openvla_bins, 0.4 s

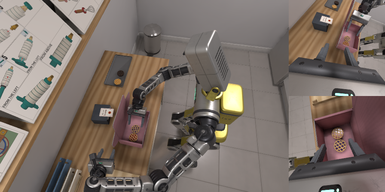R -56 178 1076, -11 91 40, -97 -19 15, 72. L -188 287 863, 8 -35 93, 100 4 -8, 50. Base. Camera 1917, -4 -49 -87

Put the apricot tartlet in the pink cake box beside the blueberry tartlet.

143 64 136 138 146 152 167 128 128 128 128 128 128 115 128 128 128
